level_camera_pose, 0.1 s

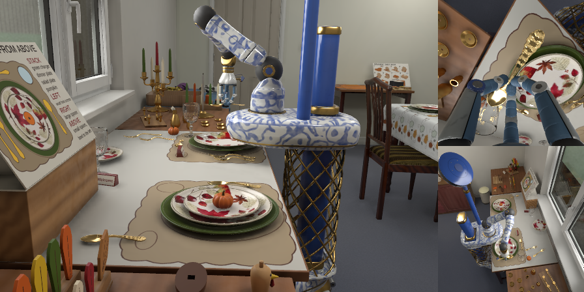R 46 286 1963, -1 100 -1, 8 -1 -100, 3, tips 0 -14 147, 6 4 146, -5 4 147. Base. Camera 457, 0 25 97, 100 -2 0
R512572741499600499508499400003t500500500i500500500m500500500 B500500500

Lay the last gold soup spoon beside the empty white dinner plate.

R517585741500600500500500400000t500509495i491494494m510493494
